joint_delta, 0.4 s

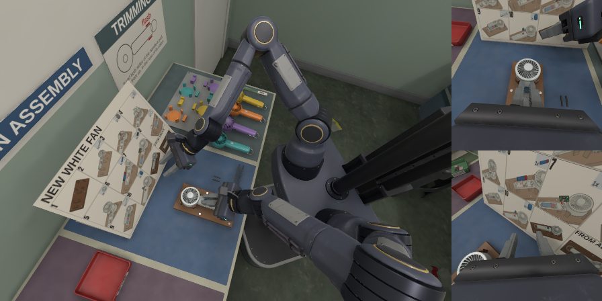R joints 41 44 47 111 60 -29 76, 582 -219 81, 70 12 -71, 18 -98 0, 40. L joints -19 48 17 119 44 -33 120, 468 -76 70, 61 -39 -69, -53 -85 0, 10. Torso joints 477. Base. Camera 537 106 773, -23 -44 -87, -96 27 12

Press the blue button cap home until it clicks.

L531517528519423448549490 B500500500
